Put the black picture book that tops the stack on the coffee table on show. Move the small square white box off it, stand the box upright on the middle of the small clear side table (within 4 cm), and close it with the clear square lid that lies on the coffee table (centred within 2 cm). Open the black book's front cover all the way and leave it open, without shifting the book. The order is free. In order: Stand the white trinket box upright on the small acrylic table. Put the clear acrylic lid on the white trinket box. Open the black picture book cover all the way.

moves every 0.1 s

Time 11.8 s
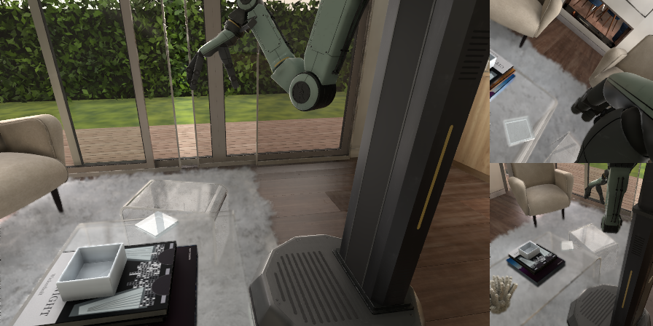C523 R475528474500600501401500485115t519487648i527625649m505626650r484626645e540530434

R498502499
Rt500498500i500503499m500501500
Rt500490496i500512494m500507496r500503498
Rt499481490i500520488m500512492r500512493
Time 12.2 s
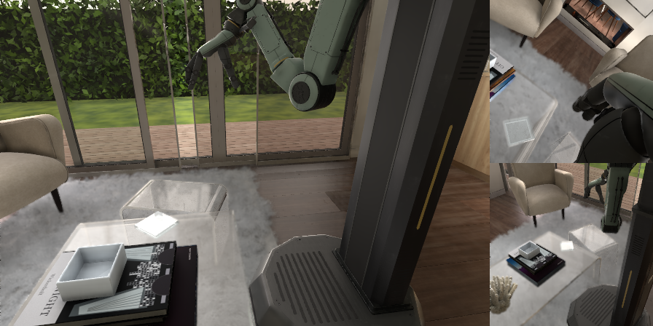C523 R474528474500600501401500485115t519481645i527631647m505630648r484628644e540530433

Rt502475483i500524482m500521485r500522485
Rt501479483i500519482m500519484r500523483
Rr500514488
Rt498495494i500505494m500509491r500508492
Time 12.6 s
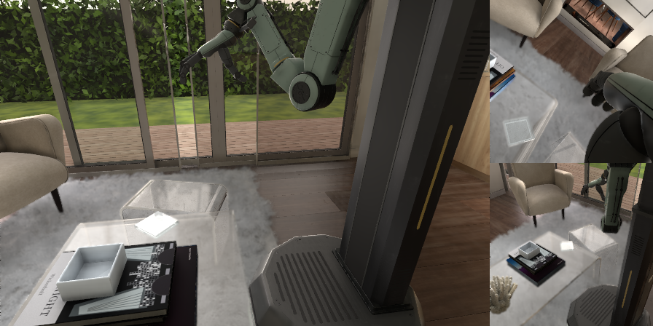C523 R474528474500600501401500485115t520457627i527654627m505651630r484652627e540530433

Rt499499498r500505495
Ri500499501m500502500r500501499
R496502494501497501500t500504503i500495505m500496506r500494505
R490502484502492502500t500507507i500492508m500492509r500490509
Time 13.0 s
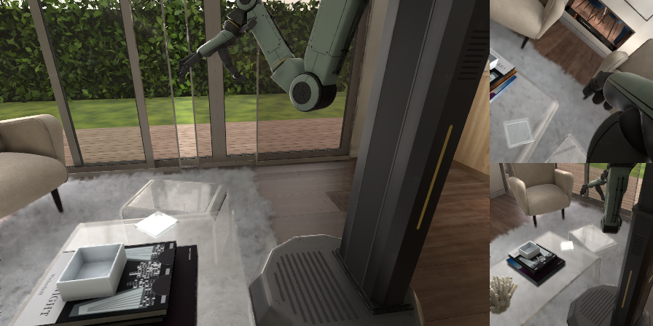C523 R473528472499600502402499482115t519458628i527652629m505652631r484651627e540530433

R482503473504485504500t500510510i500490509m500489509r500489510
R476504462506480506500t500511509i500489509m500489509r500490509
R472504456506477507500t500511507i500494504m500494504r500496504
R470504454505475507500i500494504m500495503r500497502
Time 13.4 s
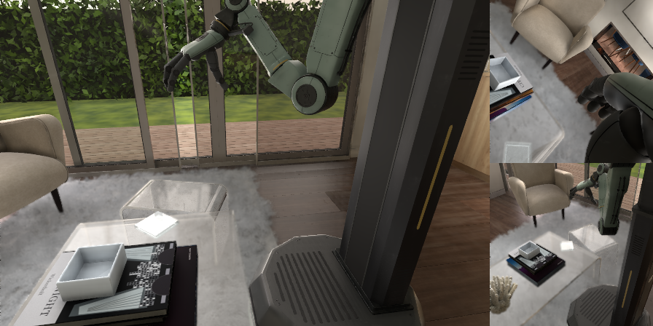C523 R463529455489599510413495452115t519472639i527641639m505641640r484641637e540531428

R470505453505475507500t500503502i500496502m500498500
R469505452504475507500t500492495i500500501m500499501
R468505452503475507500t500495497i500500501
R468505452503476506500t500500499m500500501
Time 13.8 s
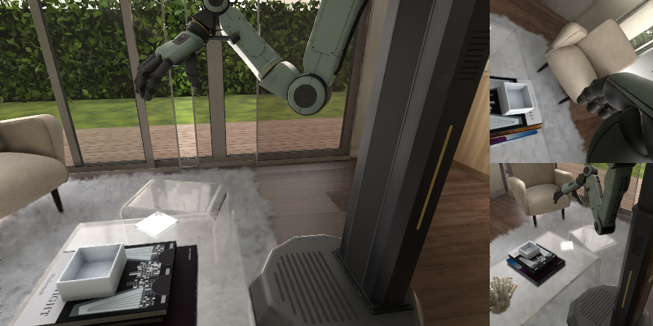C523 R450530433476596510438493422115t519469637i527639641m505639641r484640637e536530425

R468504451503476505500t500502501
R467504452502477505500t500504502
R467505453502478504500t500508504i500494502m500496501
R467505452502479503500t501518507i500488504m500493502
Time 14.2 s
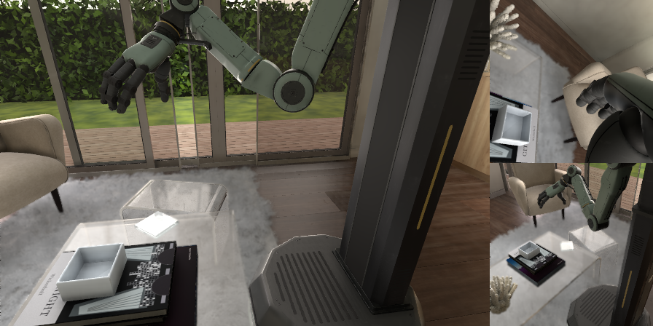C523 R438531414468595507465495407115t519474640i527637642m505638642r484640637e526528423

R467504452501479502500t501500500i500501499m500501500
R466504452501480501500t500494498m500503499
R466504452502481501500
R466504452502481500500
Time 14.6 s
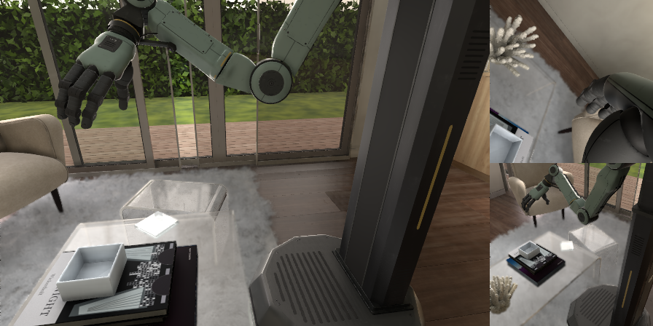C523 R423533389466594500498499400115t519474640i527638641m505638642r484640637e510522418

R470503459501484500500
R476503469500488500500
R484502481500493500500
hold
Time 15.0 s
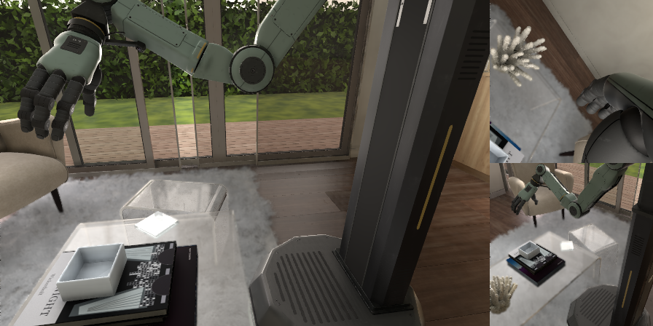C523 R415533377467594496514501401115t519474640i527638641m505638642r484640637e498515413

R496502499
hold
hold
hold
R496502500
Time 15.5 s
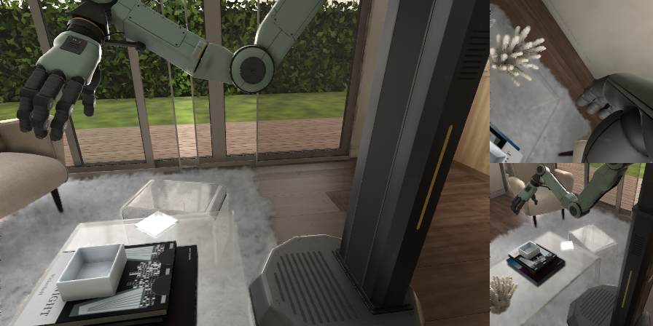C523 R415533377467594496514500401115t519474640i527638641m505638642r484640637e498515413

R495503500
R494503500
hold
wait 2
R497503499
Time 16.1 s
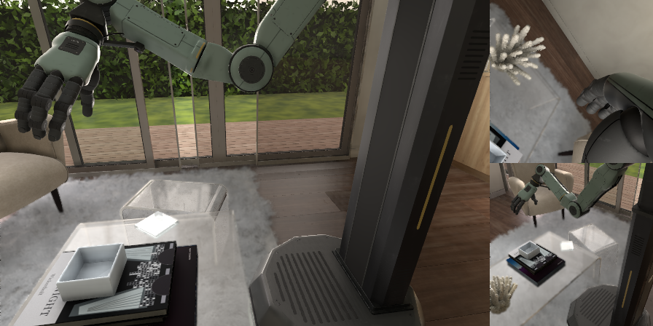C523 R414533377467594496514500401115t519474640i527638641m505638642r484640637e497515413

R497506499e512511502
R497510500e512516502
R497514500e512520502
R497518500e512524502
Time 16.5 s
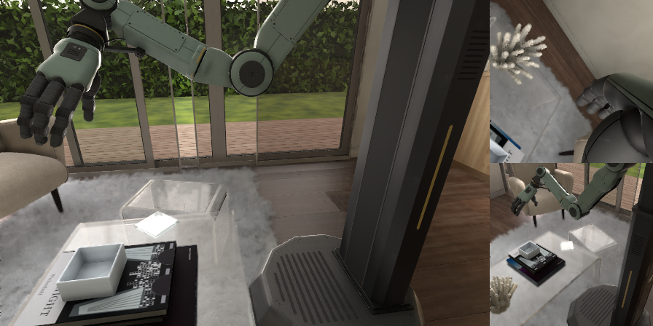C523 R414537377467594496514500401115t519474640i527638641m505638642r484640637e497518413

R497522499e512527502
R497526499e513529502
R497526500e513529502
R497525500e513529502
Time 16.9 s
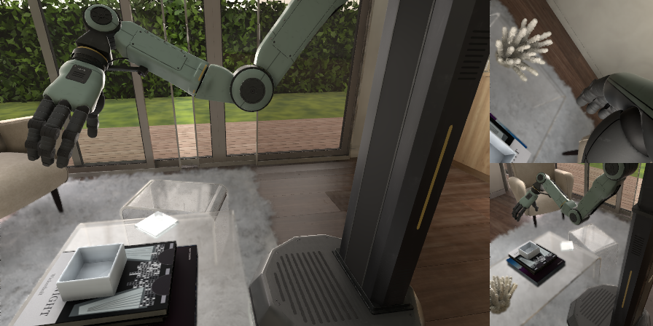C523 R414547377467594496514500401115t519474640i527638641m505638642r484640637e498527413

R497523500e512528502
R498522499e511527502
R497520499e511527501
R497521500e511527502
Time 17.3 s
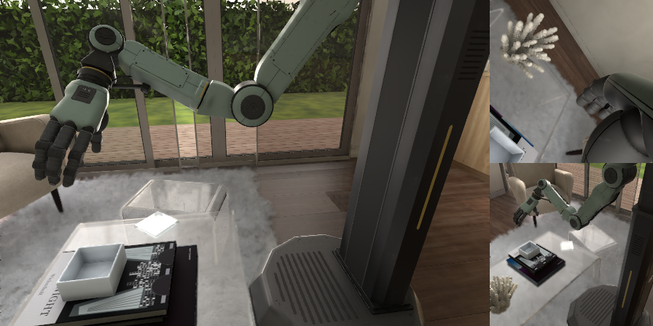C523 R414556377467594496514500401115t519474640i527638641m505638642r484640637e498536413

R497521500e510527502
R497522500e511527502
R497522500e510527501
R498523500e510527501
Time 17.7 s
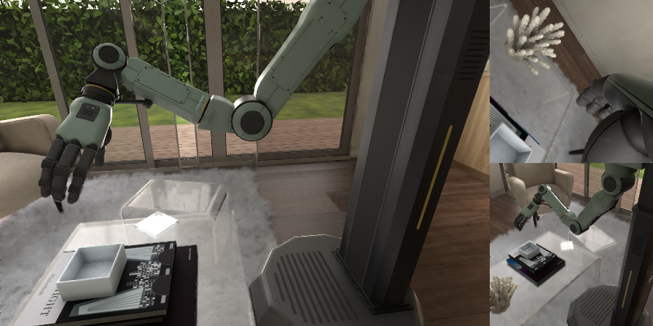C523 R414564377467594496514500401115t519474640i527638641m505638642r484640637e498545413

R498523499e511527501
R497522499e510526501
R497520500e509526501
R497521500e509526502
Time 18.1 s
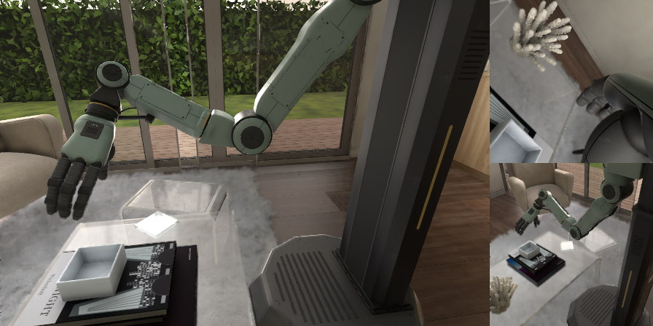C523 R414574377467594496514500401115t519474640i527638641m505638642r484640637e498554413

R498522500e510526501
R498522500e510526501
R498521500e509526501
R497522499e509526501
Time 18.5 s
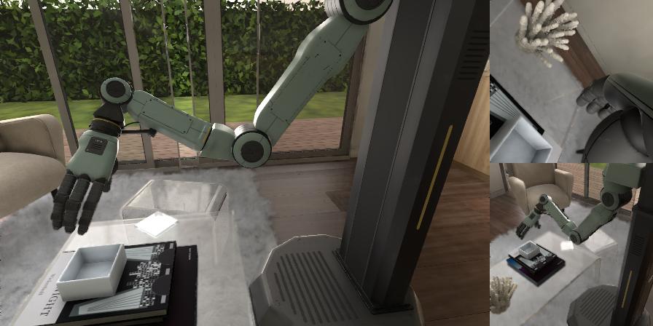C523 R414582377467594496514500401115t519474640i527638641m505638642r484640637e499563413

R497522499e509526501
R498522500e509526501
R498522500e509526501
R498521500e508525501
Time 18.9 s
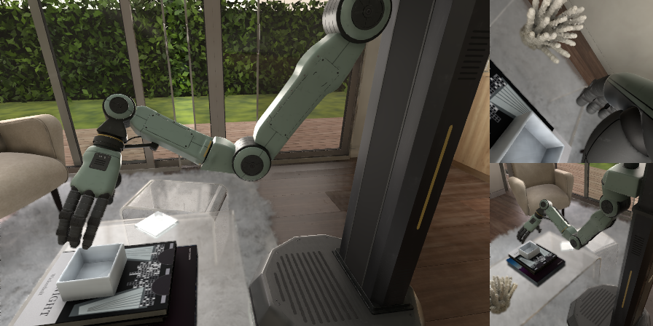C523 R414592377467594496514500401115t519474640i527638641m505638642r484640637e499572413

R497518500e506524501
R497513500e506521501
R498508499e506514501
hold
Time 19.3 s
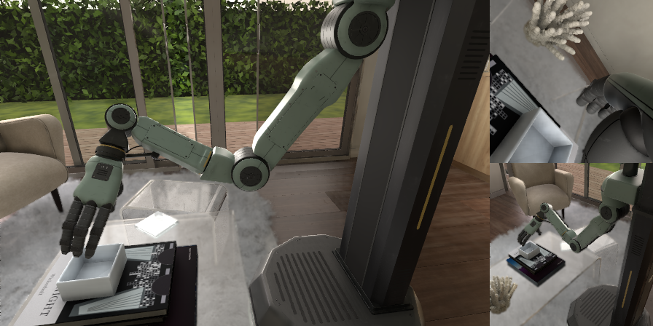C523 R414597377467594496514500401115t519474640i527638641m505638642r484640637e498579413

hold
hold
hold
hold
R493520494
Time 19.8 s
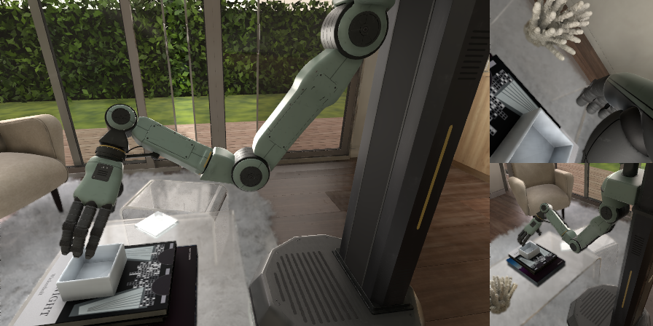C523 R414598376467594496514500401115t519474640i527638641m505638642r484640637e498579413

R487536489500499500500
R486540489
R487536491
R488532494
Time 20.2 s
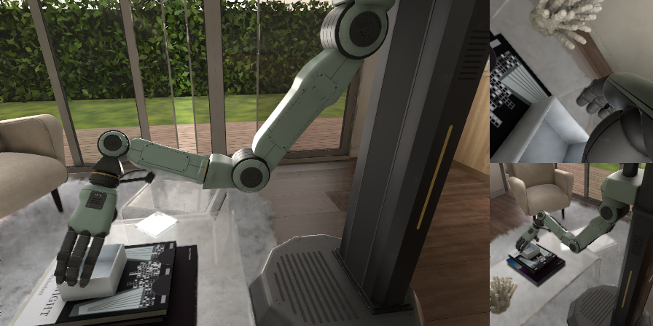C523 R409614372467594496515501401115t519474640i527638641m505638642r484640637e498579412

R488529497
R490523498
R492517499
R495510499
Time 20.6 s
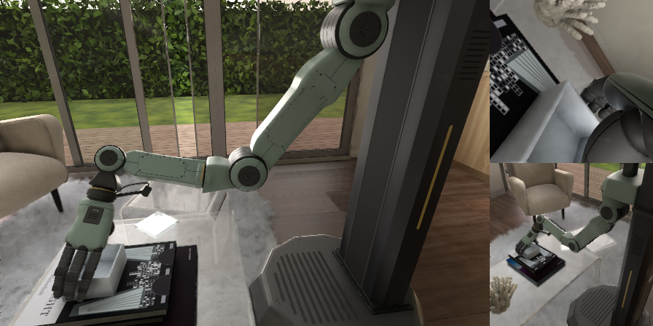C523 R406622372467594496515501401115t519474640i527638641m505638642r484640637e497578411

hold
hold
R497503500t500503501i500500501m500499501r500498501
Rt500506503i500496503m500495503r500495503
Rm500495503r500495503
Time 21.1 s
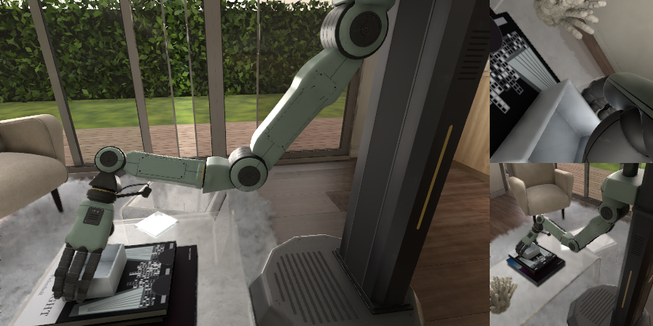C523 R406622372467594496515501401115t519477642i527636643m505635644r484637639e497578411

Rt500503502i500494504m500495503r500496503
Ri500495503m500496503r500496503
Ri500494503m500496503r500496503
Rt500502502i500499501m500495503r500495503
